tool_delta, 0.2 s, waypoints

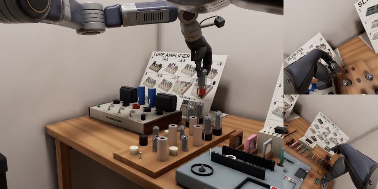R 403 11 484, 0 100 0, 69 0 73, 96, tips 15 -12 123, 21 106 124, 4 106 125, -13 107 122, -28 104 102. L 219 126 945, 1 100 1, -59 1 -80, 29, tips 15 -23 125, 23 -67 125, 6 -67 125, -10 -42 56, -22 -42 51. Base. Camera 342, 0 22 98, 100 0 0

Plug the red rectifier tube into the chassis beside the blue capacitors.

R501500500 L449510492499499499485t500486497i499507498m500507498r499499500l500500500 B500500500
